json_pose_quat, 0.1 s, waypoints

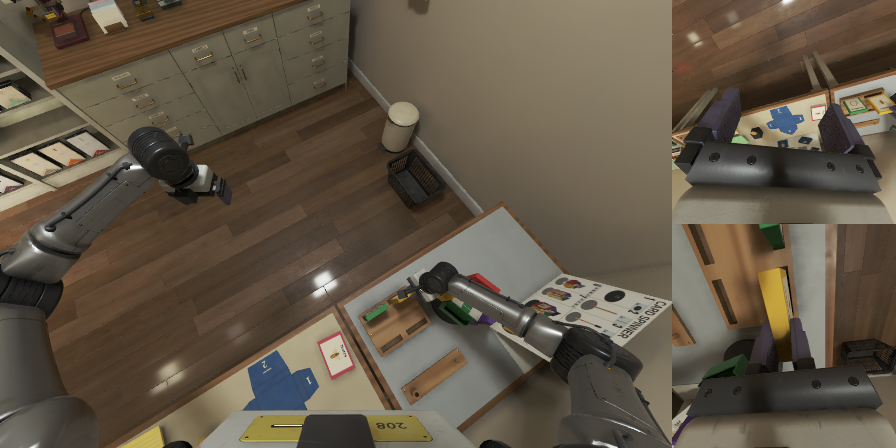R 293 -275 165, -13 22 -97, 86 52 0, 18. L 493 325 512, 0 0 -100, 0 -100 0, 94. Base. Camera 215 0 1055, 35 0 -94, 0 -100 0
{"right": {"position": [0.293, -0.275, 0.165], "rotation": [0.112, -0.488, -0.863, -0.063], "gripper": 0.018}, "left": {"position": [0.493, 0.325, 0.512], "rotation": [0.000, 1.000, 0.000, 0.000], "gripper": 0.094}, "base": [0.000, 0.000, 0.000]}

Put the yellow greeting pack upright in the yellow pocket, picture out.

{"right": {"position": [0.312, -0.322, 0.212], "rotation": [0.114, -0.449, -0.884, -0.058], "gripper": 0.015}, "left": {"position": [0.494, 0.325, 0.512]}, "base": [-0.001, 0.001, 0.000]}
